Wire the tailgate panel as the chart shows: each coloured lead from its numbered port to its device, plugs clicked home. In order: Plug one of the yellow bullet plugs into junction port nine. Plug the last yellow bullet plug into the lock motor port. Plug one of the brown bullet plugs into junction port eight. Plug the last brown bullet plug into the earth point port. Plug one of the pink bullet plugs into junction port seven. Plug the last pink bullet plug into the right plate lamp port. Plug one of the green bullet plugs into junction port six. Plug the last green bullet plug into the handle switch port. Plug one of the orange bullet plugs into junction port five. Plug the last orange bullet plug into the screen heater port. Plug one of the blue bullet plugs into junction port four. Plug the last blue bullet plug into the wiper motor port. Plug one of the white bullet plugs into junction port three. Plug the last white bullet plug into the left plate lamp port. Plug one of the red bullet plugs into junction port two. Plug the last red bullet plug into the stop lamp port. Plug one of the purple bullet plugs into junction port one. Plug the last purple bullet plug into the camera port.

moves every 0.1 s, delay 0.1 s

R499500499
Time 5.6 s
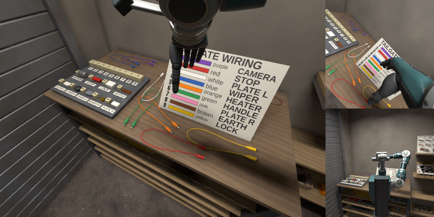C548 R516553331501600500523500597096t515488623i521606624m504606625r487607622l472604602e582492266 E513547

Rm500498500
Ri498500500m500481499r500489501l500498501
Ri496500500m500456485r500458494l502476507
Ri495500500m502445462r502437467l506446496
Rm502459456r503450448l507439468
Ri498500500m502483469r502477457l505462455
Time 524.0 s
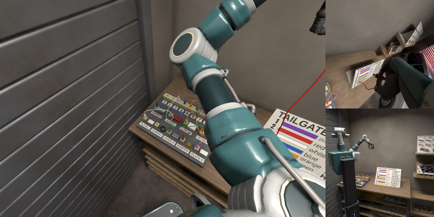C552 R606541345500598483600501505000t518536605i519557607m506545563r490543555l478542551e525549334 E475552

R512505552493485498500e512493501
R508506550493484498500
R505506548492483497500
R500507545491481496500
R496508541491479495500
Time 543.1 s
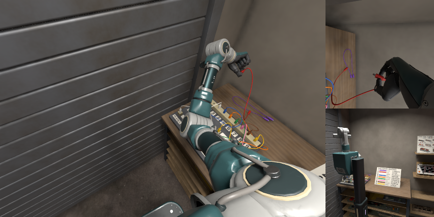C552 R601608388567564463548500588001t518535606i519557607m506545563r490543555l478542551e534610314 E475552

R500519498e502518501
R500525499e502522500
R500525499e502522500
R499523498e501522500
R499519498e501521501
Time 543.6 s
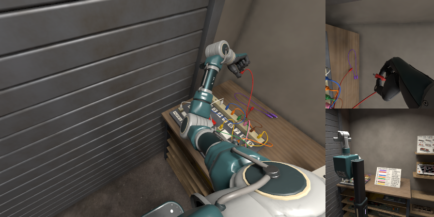C552 R601610388567564463548500588001t518535606i519557607m506545563r490543555l478542551e534611313 E475552

R499521498e501521501
R499520498e501520501
R500520498e501520501
R500517498e502519502
R500513499e502517504
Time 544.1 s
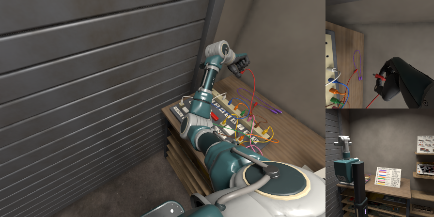C552 R601609388567564463548500588001t518535606i519557607m506545563r490543555l478542551e534611313 E475552

R499505499
hold
R499498498
hold
hold
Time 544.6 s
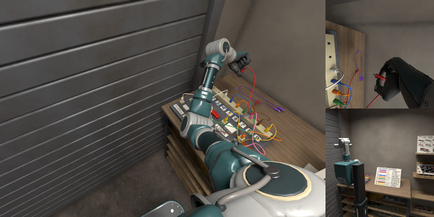C552 R601608388567564463548500588001t518535606i519557607m506545563r490543555l478542551e534610314 E475552

hold
hold
hold
hold
hold
